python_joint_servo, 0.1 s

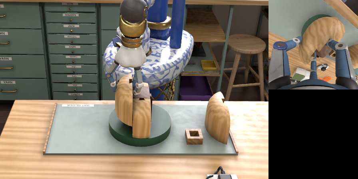R joints -54 37 -50 81 26 75 -111, 534 186 156, 1 -4 -100, -41 91 -4, 50, tips 0 -41 147, 25 16 145, -23 16 145. Torso joints 521. Camera 1491 591 794, -79 -32 -53, -39 92 3
arm.servo_j([-0.940, 0.642, -0.868, 1.405, 0.453, 1.314, -1.939])
arm.gripper.move(0.050)
arm.move_thumb(0.000, -0.041, 0.147)
arm.move_index(0.025, 0.016, 0.145)
arm.move_middle(-0.023, 0.016, 0.145)
torso.move(0.521)

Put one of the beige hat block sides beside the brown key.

arm.servo_j([-0.942, 0.641, -0.870, 1.404, 0.451, 1.316, -1.938])
arm.gripper.move(0.032)
arm.move_thumb(0.000, -0.020, 0.141)
arm.move_index(0.012, 0.008, 0.139)
arm.move_middle(-0.012, 0.007, 0.139)
